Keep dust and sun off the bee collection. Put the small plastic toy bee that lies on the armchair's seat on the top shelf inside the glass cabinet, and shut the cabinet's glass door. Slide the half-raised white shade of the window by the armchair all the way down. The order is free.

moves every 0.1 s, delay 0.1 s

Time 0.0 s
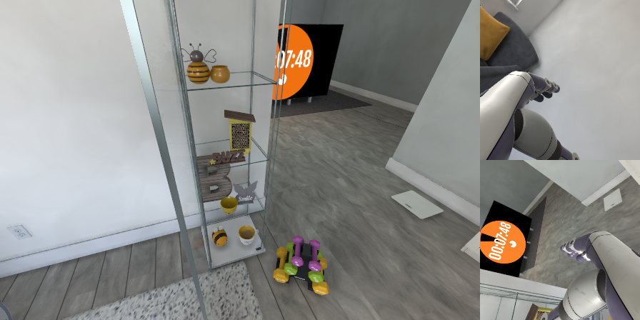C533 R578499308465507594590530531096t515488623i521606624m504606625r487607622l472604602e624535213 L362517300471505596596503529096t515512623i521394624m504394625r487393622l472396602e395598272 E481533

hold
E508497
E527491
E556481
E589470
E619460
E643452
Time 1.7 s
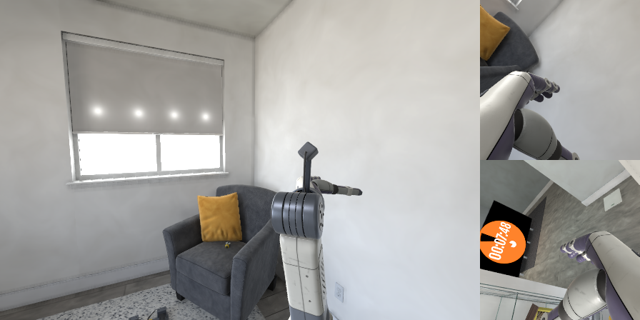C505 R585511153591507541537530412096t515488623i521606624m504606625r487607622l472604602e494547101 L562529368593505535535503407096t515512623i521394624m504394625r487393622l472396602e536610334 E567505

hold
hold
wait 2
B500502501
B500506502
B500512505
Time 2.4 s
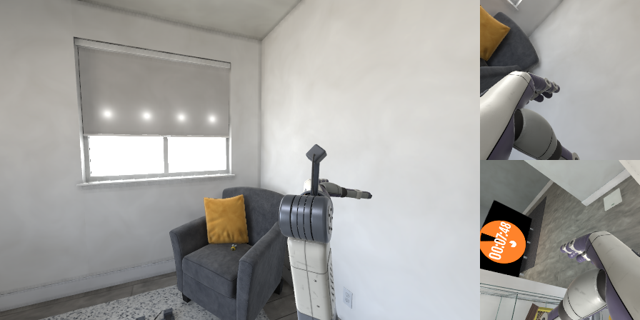C505 R584511153591507540537530412096t515488623i521606624m504606625r487607622l472604602e493547101 L563529368594505535535503406096t515512623i521394624m504394625r487393622l472396602e537610334 E568505

B500518507
B500525510
B501531512
B501537515
B501542517
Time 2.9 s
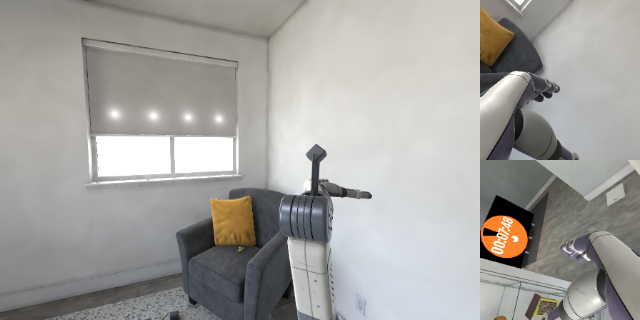C505 R584511153591507540537530412096t515488623i521606624m504606625r487607622l472604602e493547100 L563529368594505535535503406096t515512623i521394624m504394625r487393622l472396602e539610332 E568505

B502547519
B504552521
B504557523
B505561525
B507565526
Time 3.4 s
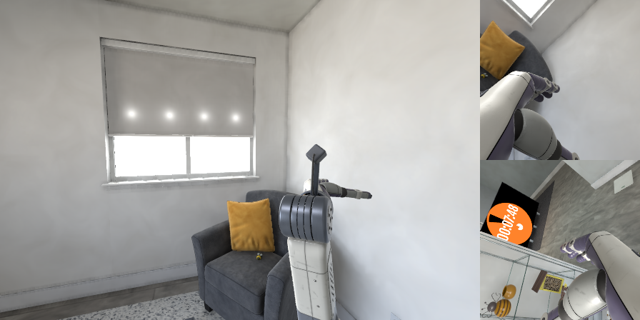C505 R584511153591507540537530412096t515488623i521606624m504606625r487607622l472604602e493547101 L563529368594505535535503406096t515512623i521394624m504394625r487393622l472396602e537610334 E568505

B509568527
B510570528
B511573530
B513574530
B516575530
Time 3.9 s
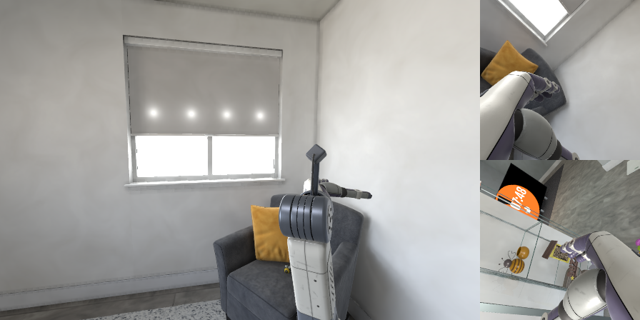C505 R584511153591507540537530412096t515488623i521606624m504606625r487607622l472604602e493547101 L563529368594505535534503406096t515512623i521394624m504394625r487393622l472396602e537610334 E568505

B518576531
B519576531
B521576531
B522573530
B523572530
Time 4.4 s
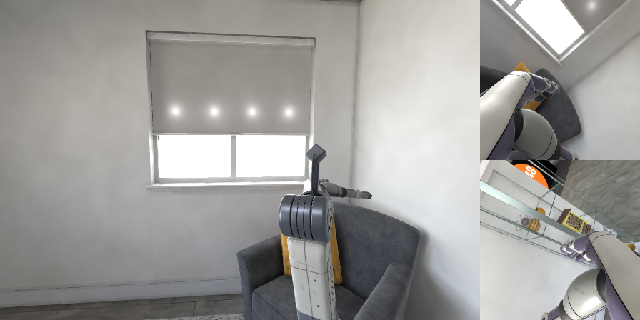C505 R584511153591507540537530412096t515488623i521606624m504606625r487607622l472604602e493547101 L563529368594505535534503406096t515512623i521394624m504394625r487393622l472396602e537610333 E568505

B524568529
B525565528
B525563527
B524559525
B524555524
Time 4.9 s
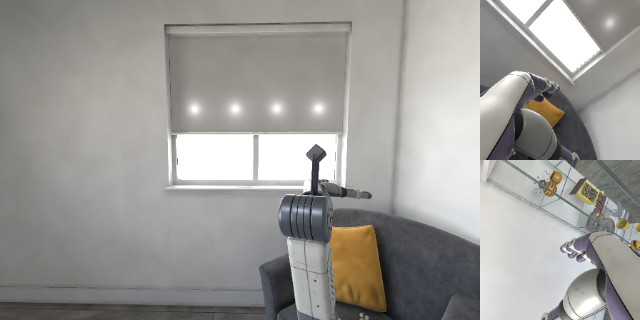C505 R584511153591507540536530412096t515488623i521606624m504606625r487607622l472604602e493547101 L563529368594505535534503406096t515512623i521394624m504394625r487393622l472396602e537610333 E568505

B523550522
B522545520
B520539518
B518535516
B516530514
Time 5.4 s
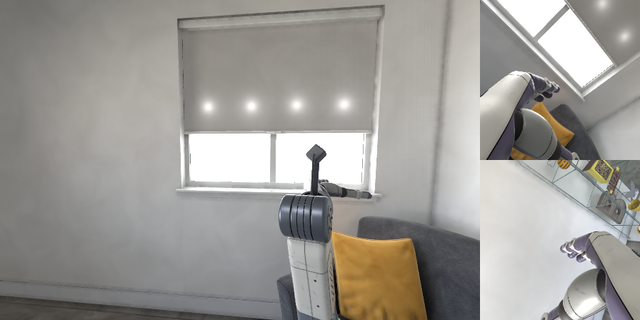C505 R584511153591508540536530412096t515488623i521606624m504606625r487607622l472604602e493547101 L563529368594505534534503406096t515512623i521394624m504394625r487393622l472396602e537610333 E568505

B514525511
B511519509
B508513506
B505508504
hold
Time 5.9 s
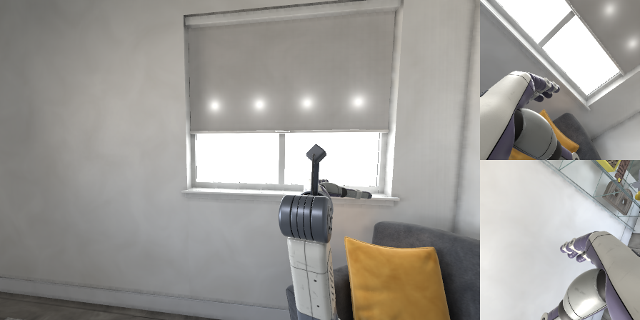C505 R584511153591508540536530412096t515488623i521606624m504606625r487607622l472604602e493547100 L563530368594505535534503406096t515512623i521394624m504394625r487393622l472396602e537610333 E568505

B502504502
B504508504
B508514506
B512519509
B515524511
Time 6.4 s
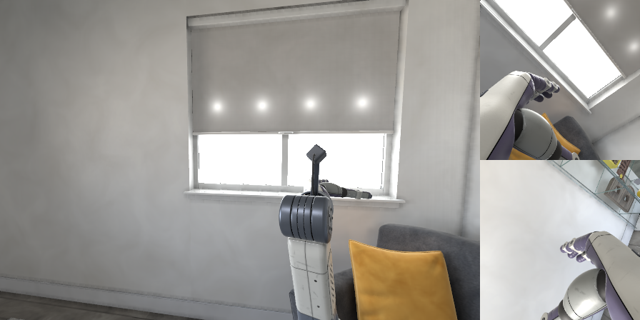C505 R584511153591507540537530412096t515488623i521606624m504606625r487607622l472604602e493547102 L563529368594505535535503406096t515512623i521394624m504394625r487393622l472396602e538610334 E568505

B518530514
B521534516
B524538518
B528542520
B531546522
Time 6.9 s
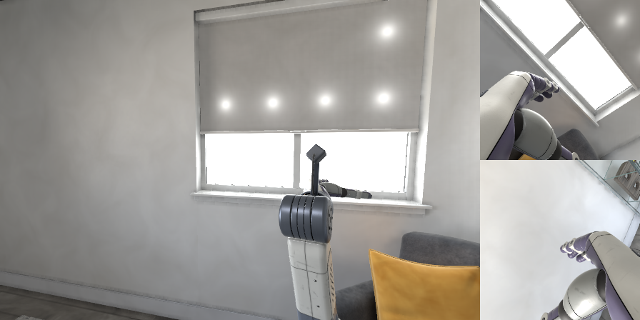C505 R584511153591507540537530412096t515488623i521606624m504606625r487607622l472604602e493547102 L563529368594505535535503406096t515512623i521394624m504394625r487393622l472396602e538610334 E568505

B534549524
B537551525
B540553527
B542555528
B546556529
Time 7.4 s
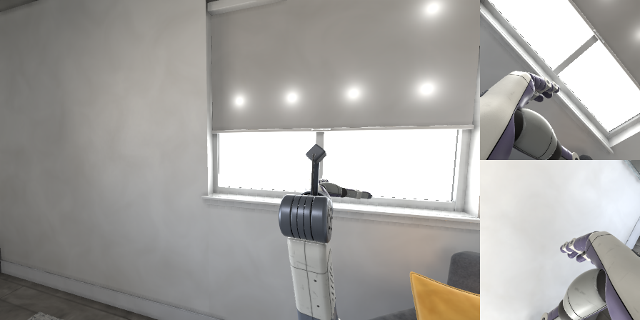C505 R584511153591507540537530412096t515488623i521606624m504606625r487607622l472604602e491547098 L563529368594505535534503406096t515512623i521394624m504394625r487393622l472396602e538610330 E568505

B549558529
B551558530
B553558531
B554557531
B555555530
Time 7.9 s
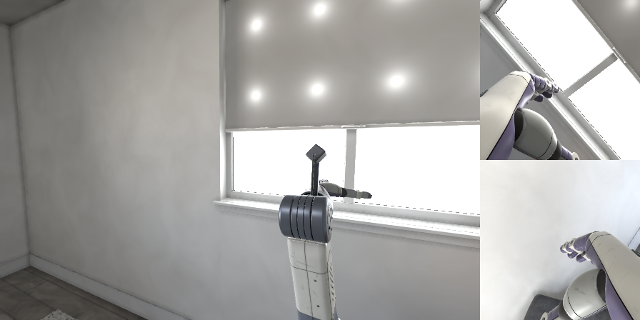C505 R584511153591507540537530412096t515488623i521606624m504606625r487607622l472604602e490547097 L563529368594505535534503406096t515512623i521394624m504394625r487393622l472396602e537610329 E568505

B556552530
B556551530
B556549530
B555546528
B553543527
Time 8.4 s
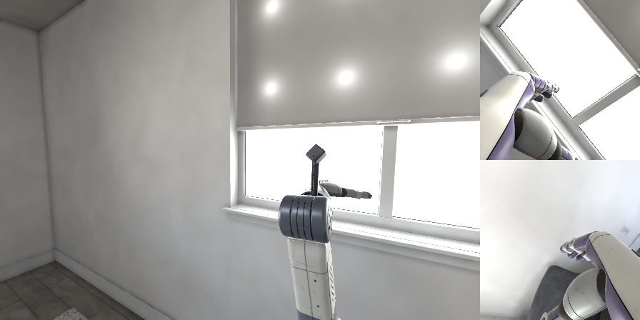C505 R584511153591507540536530412096t515488623i521606624m504606625r487607622l472604602e493547101 L563529368594505535534503406096t515512623i521394624m504394625r487393622l472396602e537610333 E568505

B551540526
B550537525
B547533522
B544530521
B539526519
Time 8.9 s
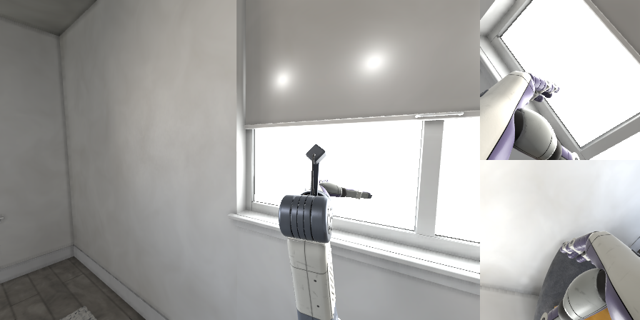C505 R584511153591508540536530412096t515488623i521606624m504606625r487607622l472604602e493547101 L563530368594506535534503406096t515512623i521394624m504394625r487393622l472396602e537610333 E568505

B535523517
B531519514
B527516512
B522513510
B516509508
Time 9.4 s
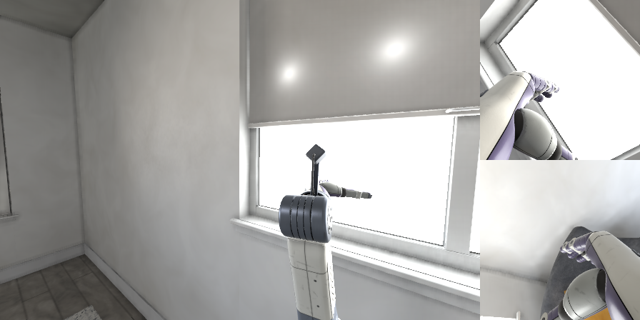C505 R584511153591508540536530412096t515488623i521606624m504606625r487607622l472604602e493547101 L563530368594506535534503406096t515512623i521394624m504394625r487393622l472396602e537610333 E568505

B510506505
B505503503
hold
hold
hold
